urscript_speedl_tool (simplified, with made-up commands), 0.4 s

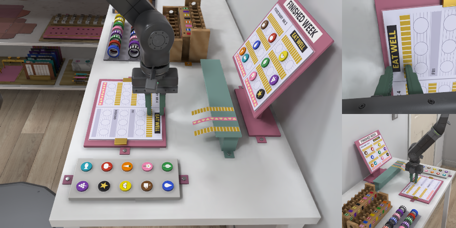R -17 539 630, 2 100 1, -100 2 -4, 22. Camera 564, 3 66 75, 100 -5 0

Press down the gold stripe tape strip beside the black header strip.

speedl(in_tool([0.070, 0.000, -0.023, 0.00, 0.00, 0.00]), a=5)
rq_move(204)
